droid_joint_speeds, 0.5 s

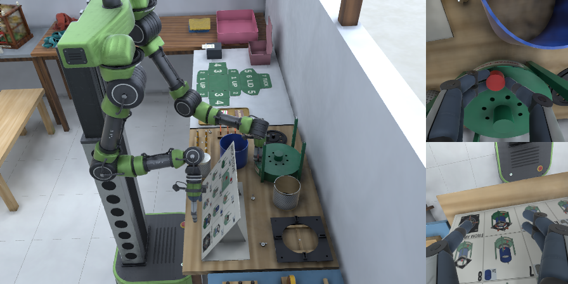R joints -1 -29 129 -41 -101 -92, 270 -290 139, 0 0 -100, 9 100 0, 87, tips 0 -53 146, 12 52 147, -12 52 147. L joints -26 23 65 -39 -96 -80, 569 61 86, 0 0 -100, 25 97 0, 23, tips 0 20 145, 12 -20 146, -12 -20 146. Torso joints 727. Base. Camera 355 -1271 1327, 0 76 -65, 100 -3 -4

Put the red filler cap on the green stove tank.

[0.00, 0.00, 0.00, 0.00, 0.00, 0.00, 0.30, 0.000, 0.000, 0.000, 0.000, 0.000, 0.000, 0.000, 0.000, 0.000, 0.08, -0.33, 0.47, 0.37, 1.01, -1.65, 0.93, 0.000, 0.011, 0.004, 0.000, -0.007, 0.002, 0.000, -0.008, 0.002, 0.000, 0.000, 0.000, 0.000]
